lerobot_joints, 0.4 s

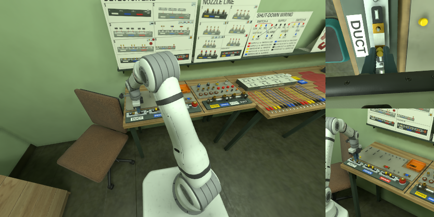R joints -24 34 97 0 49 111, 572 231 40, 1 0 -100, 100 5 1, 13. Torso joints 410. Camera 3 138 627, 69 -11 -72, -15 -99 0
{"j1.pos": -24.3, "j2.pos": 33.9, "j3.pos": 96.8, "j4.pos": 0.1, "j5.pos": 49.0, "j6.pos": 111.4, "grip.pos": 11, "t1.pos": 410.4}

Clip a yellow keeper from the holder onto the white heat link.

{"j1.pos": -24.3, "j2.pos": 35.3, "j3.pos": 96.9, "j4.pos": 0.1, "j5.pos": 47.4, "j6.pos": 111.3, "grip.pos": 0, "t1.pos": 410.2}
